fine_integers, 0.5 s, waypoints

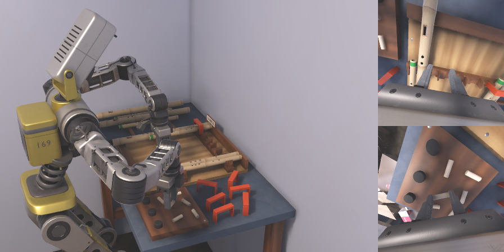R 284 -324 63, 0 0 -100, 79 62 0, 39. L 369 -64 109, 3 -1 -100, 10 100 0, 40. Base. Camera -226 -1457 988, 41 79 -45, 89 -46 0
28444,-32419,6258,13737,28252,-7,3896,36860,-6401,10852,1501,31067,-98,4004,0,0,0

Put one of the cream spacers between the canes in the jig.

33541,-24914,10764,18627,25297,63,3296,40982,10467,11226,1507,30546,-54,4004,1,-1,-1
